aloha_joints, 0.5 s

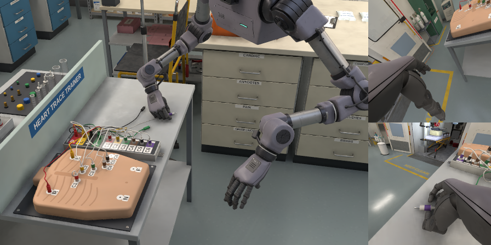R joints -25 29 98 70 -75 -55, 170 -303 -3, -45 18 -87, 54 83 -10, 12, tips 16 28 108, 23 65 109, 5 44 74, -11 40 66, -27 38 59. L joints -34 37 124 15 -50 26, 329 383 140, 0 0 -100, -100 0 0, 96, tips 15 12 123, 26 -105 124, 5 -106 125, -16 -106 122, -40 -102 103. Torso joints 616. Base. Camera 1007 1070 1044, -46 -69 -56, -83 56 -1
[-0.600, 0.651, 2.166, 0.255, -0.873, 0.459, 1.00, 0.015, 0.012, 0.123, 0.026, -0.105, 0.124, 0.005, -0.106, 0.125, -0.016, -0.106, 0.122, -0.040, -0.102, 0.103, -0.445, 0.514, 1.706, 1.226, -1.315, -0.953, 0.12, 0.016, 0.028, 0.108, 0.023, 0.065, 0.109, 0.005, 0.044, 0.074, -0.011, 0.040, 0.066, -0.027, 0.038, 0.059, 0.616, 0.000, 0.000, 0.000]

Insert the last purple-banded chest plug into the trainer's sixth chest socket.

[-0.602, 0.655, 2.167, 0.255, -0.872, 0.463, 1.00, 0.015, 0.012, 0.123, 0.026, -0.105, 0.124, 0.005, -0.106, 0.125, -0.016, -0.106, 0.122, -0.040, -0.102, 0.103, -0.442, 0.509, 1.701, 1.218, -1.317, -0.956, 0.03, 0.016, 0.033, 0.109, 0.022, 0.057, 0.109, 0.005, 0.044, 0.075, -0.012, 0.040, 0.067, -0.027, 0.038, 0.059, 0.616, 0.000, 0.000, 0.000]
